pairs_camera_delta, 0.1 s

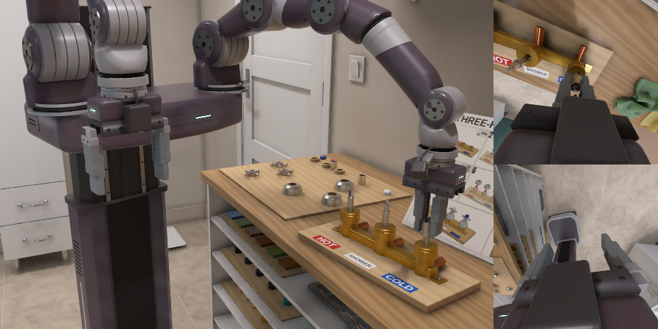R -173 20 744, 1 96 29, -77 19 -61, 94. L 336 114 922, 0 96 30, 67 22 -71, 20. Base. Camera 491, -1 -96 -29

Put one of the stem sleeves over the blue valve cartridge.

R: position x=+0 y=+0 z=+0 | L: position x=+0 y=+13 z=+4 grip=-20 | base forward=+0 left=+0 turn_left=+0.0
